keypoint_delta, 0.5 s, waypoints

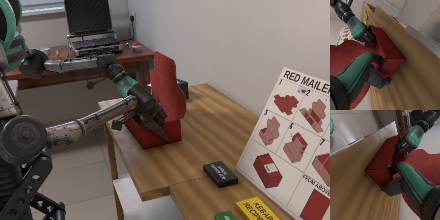R -47 511 1087, 47 86 18, -36 0 93, 9, tips 13 32 124, 22 57 123, 7 56 123, -10 44 55, -22 42 50. L -125 502 1286, 45 87 23, -36 -6 93, 31, tips 15 -24 124, 24 -70 126, 6 -70 125, -10 -41 73, -21 -39 59. Base. Camera 543, -3 36 93, 100 8 0

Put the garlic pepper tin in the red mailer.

R500493499508500479492500522t501490499i501513502m500514502r500497507l501498506 L499496504502502494505497486t500500500i500500500m500500500r500501496l500500500 B500500500
